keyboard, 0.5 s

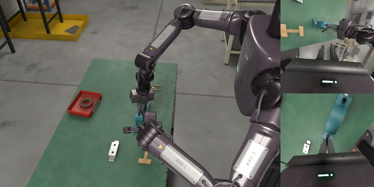R -39 947 964, -15 99 -1, 94 14 31, 5. L 11 834 777, 3 58 81, 5 -81 58, 18. Base. Camera 1076, -3 66 75, 100 4 0

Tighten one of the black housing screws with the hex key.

R> d6 f2 w5 i12 q62 j6 x5
